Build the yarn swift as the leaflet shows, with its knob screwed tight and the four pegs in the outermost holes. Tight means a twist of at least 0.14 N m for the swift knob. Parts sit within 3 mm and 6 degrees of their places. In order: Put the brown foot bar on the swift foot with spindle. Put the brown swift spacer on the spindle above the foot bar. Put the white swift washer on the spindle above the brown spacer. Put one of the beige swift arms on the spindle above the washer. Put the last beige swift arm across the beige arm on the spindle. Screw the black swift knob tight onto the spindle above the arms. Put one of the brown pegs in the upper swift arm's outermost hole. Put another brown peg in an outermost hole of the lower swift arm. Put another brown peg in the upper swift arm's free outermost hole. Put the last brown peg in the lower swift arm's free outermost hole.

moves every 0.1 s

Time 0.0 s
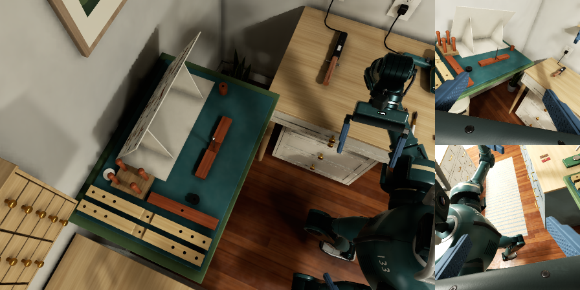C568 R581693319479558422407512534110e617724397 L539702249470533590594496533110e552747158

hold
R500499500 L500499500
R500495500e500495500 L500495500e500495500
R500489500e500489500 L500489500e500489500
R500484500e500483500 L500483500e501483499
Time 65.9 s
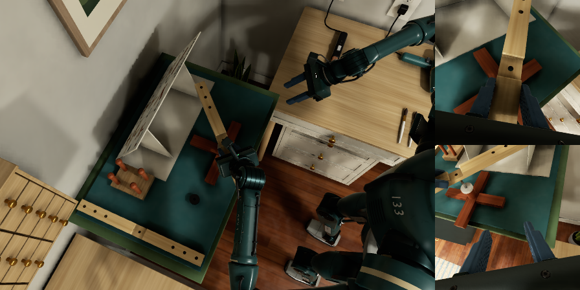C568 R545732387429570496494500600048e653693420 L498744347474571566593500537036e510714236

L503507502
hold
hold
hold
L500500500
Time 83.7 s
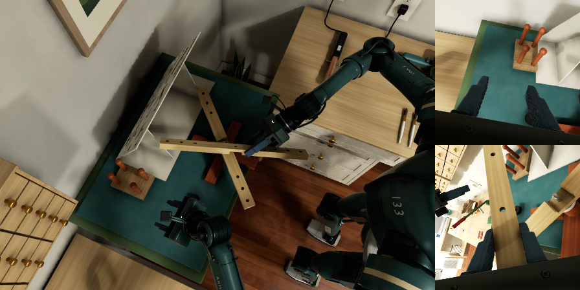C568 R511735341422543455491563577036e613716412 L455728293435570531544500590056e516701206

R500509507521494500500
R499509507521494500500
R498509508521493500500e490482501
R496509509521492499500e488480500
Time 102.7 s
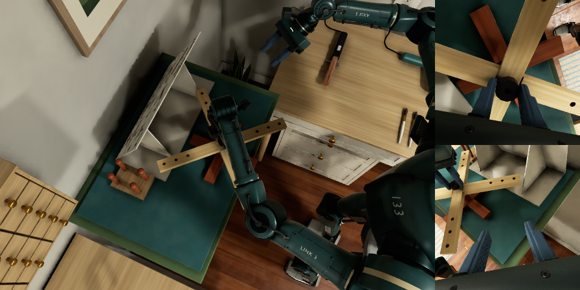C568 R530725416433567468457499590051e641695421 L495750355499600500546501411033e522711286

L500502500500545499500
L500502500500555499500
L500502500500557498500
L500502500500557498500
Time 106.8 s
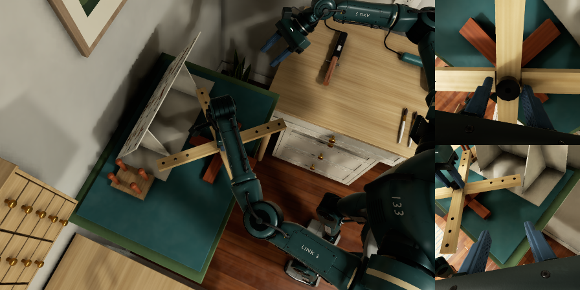C568 R530725416433567468457499590051e641695421 L495750355501600500475501597043e520704285

L500499500500442502500
L500500500500442501500
L500500500500442501500
L500500500500443501500
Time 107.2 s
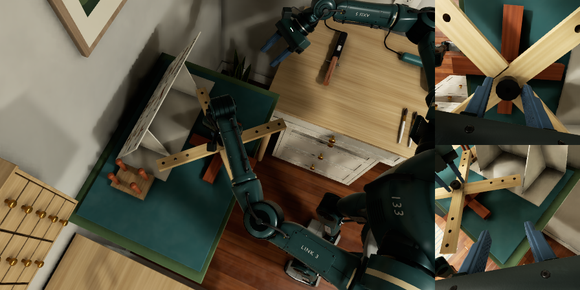C568 R530725416433567468457499590051e641695421 L495749355500600500411501546043e520706285

L501500500500443502500
L500500500500443502500e501503500
L500500500500442501500
L500500500500442501500
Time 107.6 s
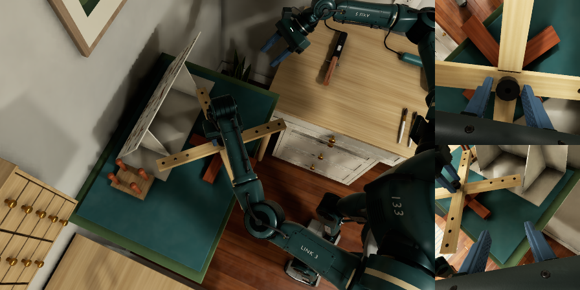C568 R530725416433567468457499590051e641695421 L495749355500600500406500465043e521707286

L501501500500443501500
L500500500500443501500
L500500500500442501500e502503500
L500500500500443501500
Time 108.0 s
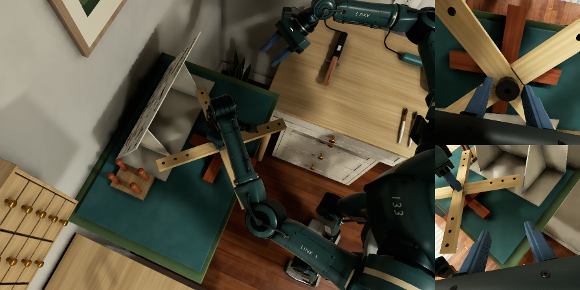C568 R530725416433567468457499590051e641695421 L495749355500600500464500407043e522710287

L500500500500443502500
L500500500500442502500
L500500500500443501500
L501500500500443501500
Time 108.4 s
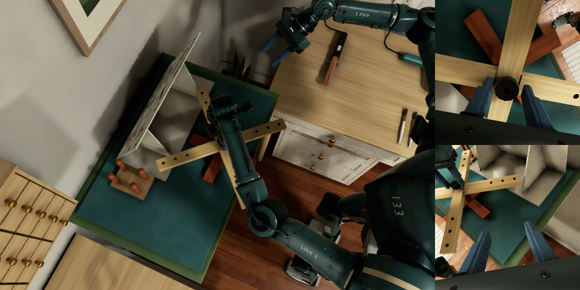C568 R530725416433567468457499590051e641695421 L495749355500600500544500410043e523712288

L500500500500443501500e503504500
L500501500500443501500
L500501500500443501460
L501500500500461501460
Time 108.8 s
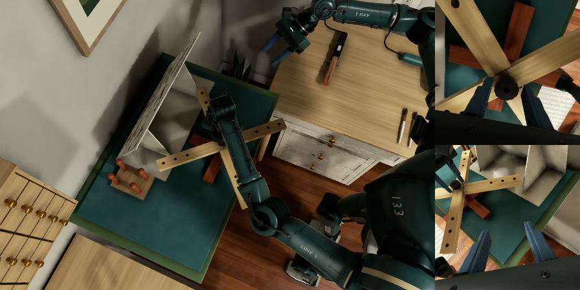C568 R530725416433567468457499590051e641695421 L495749355501600500596499472042e525714289

L500499500500484501460
L500500500500497500490
L500500500500501500490
L500501500500519500490
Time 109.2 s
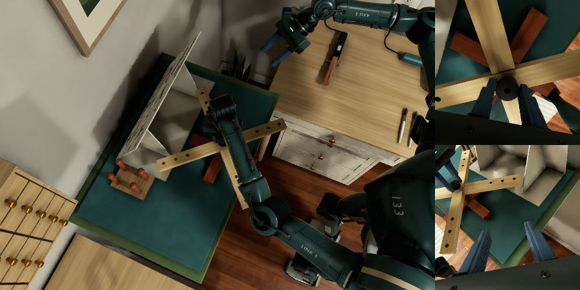C568 R530725416433567468457499590051e641695421 L495749355501600500599499486033e525714289

L500502500500542500500
L500502500500555499500e494494495
L500502500500558499500
L500502500500559498500
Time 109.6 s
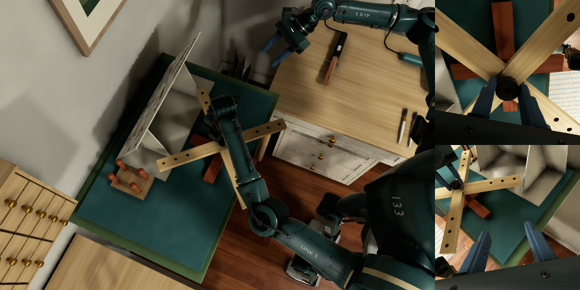C568 R530725416433567468457499590051e641695421 L495749355499600500567500426033e523712288

L500502500500558498500
L500502500500559498500
L500502500500559498500
L500502500500558498500
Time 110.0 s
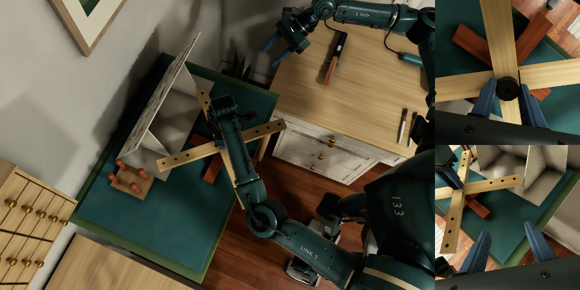C568 R530725416433567468457499590051e641695421 L495749355499600500489500401033e522710287

L501502500499558498500
L501502500499558498500e497492498
L500502500499558498500
L500502500499559498500
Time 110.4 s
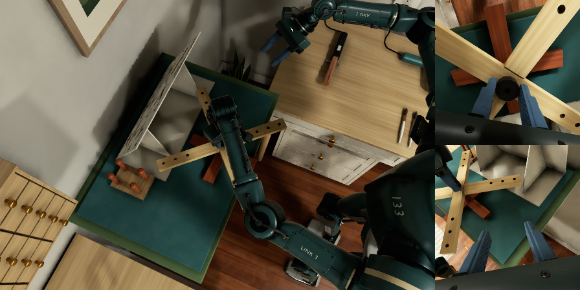C568 R530725416433567468457499590051e641695421 L495749355500600500418500442033e521708286

L500502500500558498500
L501502500500558498500
L501502500500559498500
L501502500499559498500
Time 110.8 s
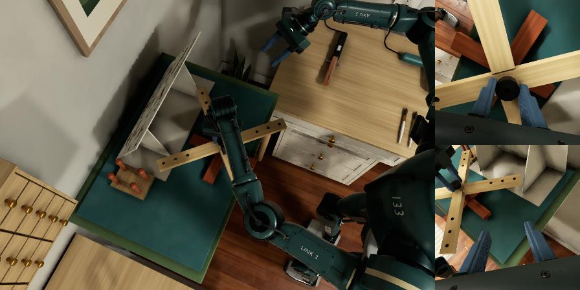C568 R530725416433567468457499590051e641695421 L494750355499600500403499523033e520707285

L501502500499558498500
L501502500499558498500
L501502500499558498500
L501502500499558498500e498493500
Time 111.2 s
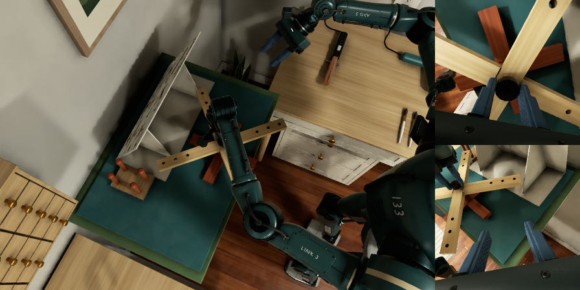C568 R530725416433567468457499590051e641695421 L494750355499600501451499587033e520705284

L501502500499559498500
L501502499498558498500
L501502499498559498500
L501502499498558499500
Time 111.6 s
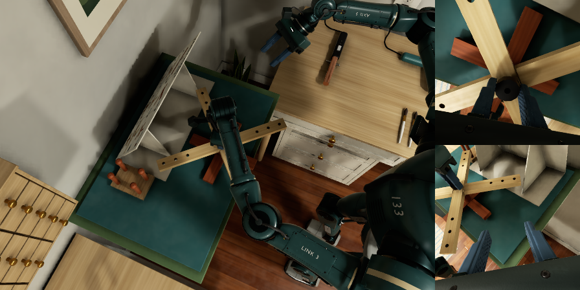C568 R530725416433567468457499590051e641695421 L495750355500600501534499594033e519703284

L501502500499556499500
L500502500499539499500
L500502500499518500500
L500502499499504500500
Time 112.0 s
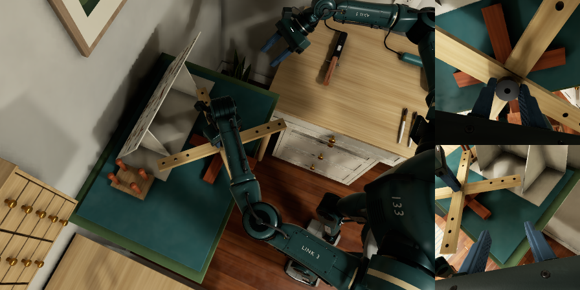C568 R530725416433567468457499590051e641695421 L495750355500600501579499562033e519703284

hold
L500502499499499500514
L500502500499499500510
L500501500
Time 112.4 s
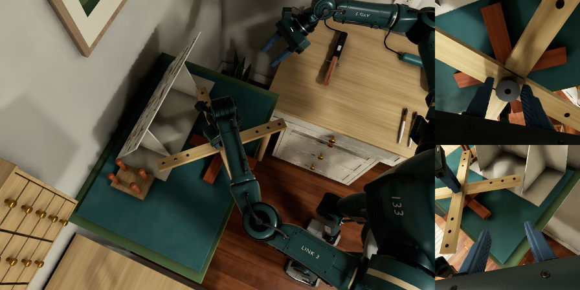C568 R530725416433567468457499590051e641695421 L495750355500600500579500562043e519703284

hold
L500499500500499500500
L500500500500481500500
L500499500500459501500
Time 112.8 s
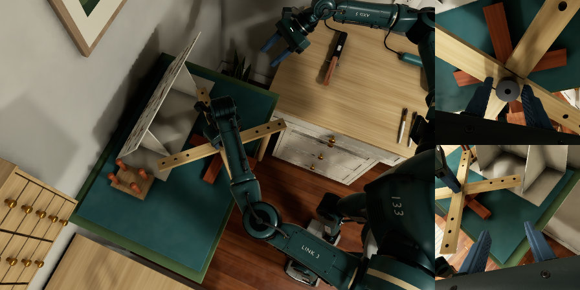C568 R530725416433567468457499590051e641695421 L495750355500600500572500569043e519703284

L500499500500445501500e500499501
L500499500500443501500
L500499500500442501500
L501500500500441501500
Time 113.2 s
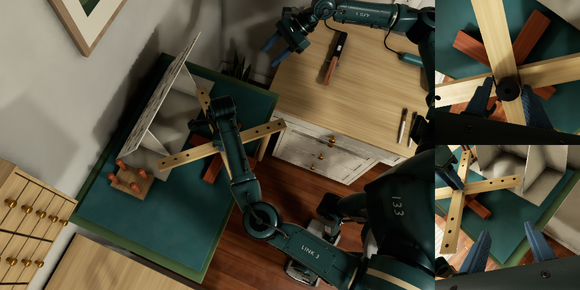C568 R530725416433567468457499590051e641695421 L495750355500600500499500600043e519704284

L500499500500442501500
L500500500500442501500
L500500500500443501500
L500501500499442501500e502501501
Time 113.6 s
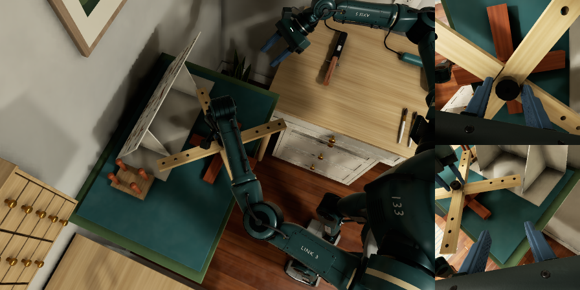C568 R530725416433567468457499590051e641695421 L495750355500600500425500566043e520706285

L500500500499442501500
L500500500500442502500
L500500500500442502500
L500500500500442501500
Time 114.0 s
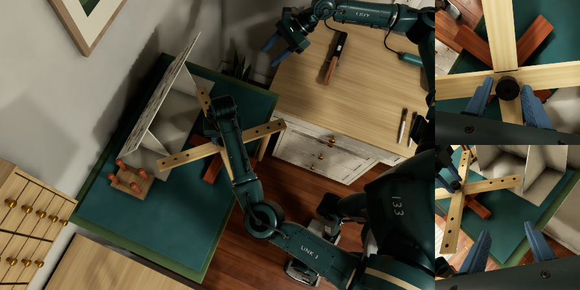C568 R530725416433567468457499590051e641695421 L495750355500600500401500488043e521707285

L500500500500442501500
L500500500500441501500
L500500500500442501500e501502500
L500501500500441501500
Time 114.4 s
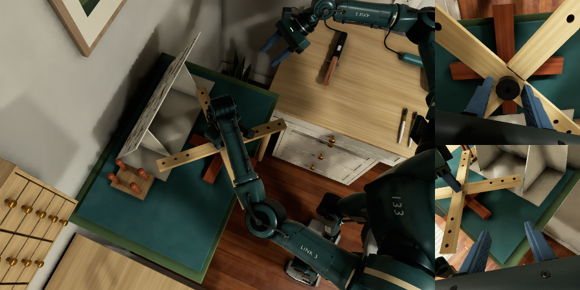C568 R530725416433567468457499590051e641695421 L495750355500600500443500418043e522709286

L500500499500442502500
L501500500500442501500
L500500500500443501500
L500501500500442501500
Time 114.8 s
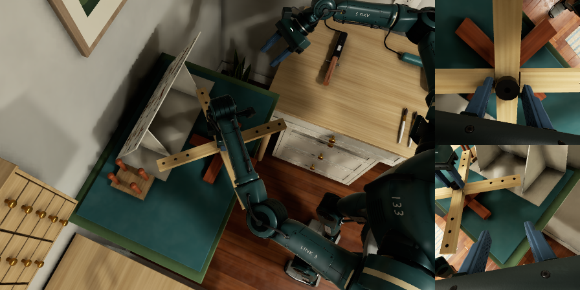C568 R530725416433567468457499590051e641695421 L495750355500600500524500403043e523711287

L501500500500442502500e502504501
L501499500500443502500
L500500500500442501500
L500501500500443501460
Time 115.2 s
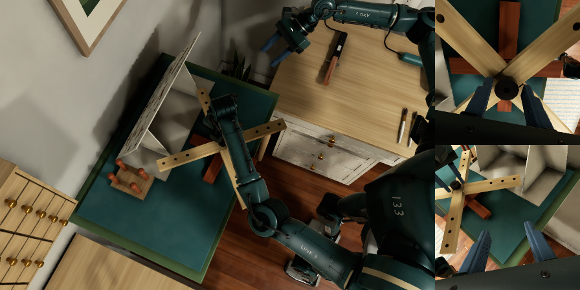C568 R530725416433567468457499590051e641695421 L495749355500600500588500452043e524713288

L500501500500460501460
L500500500500484501460
L500500500500497500500
L500500500500502500500
